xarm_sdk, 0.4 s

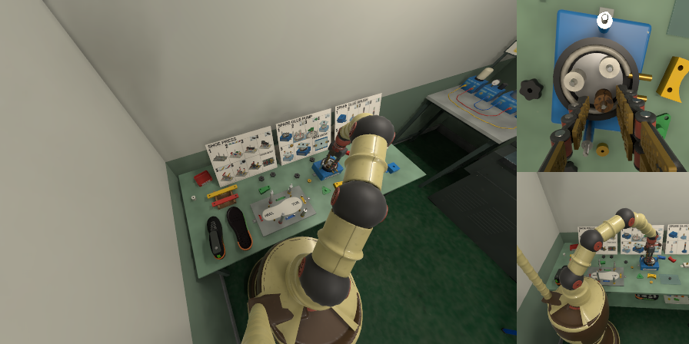R 617 -395 103, 0 -1 -100, -92 -40 0, 35. Base. Camera 50 173 1014, 54 -10 -84, -18 -98 0
arm.set_servo_cartesian([616.5, -394.6, 103.1, 179.8, -0.4, -66.5])
arm.set_gripper_position(225)
base.move(0.0, 0.0, 0.0)

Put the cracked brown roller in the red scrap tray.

arm.set_servo_cartesian([616.4, -394.6, 103.2, 179.8, -0.5, -66.5])
arm.set_gripper_position(115)
base.move(0.2, 0.0, 0.0)
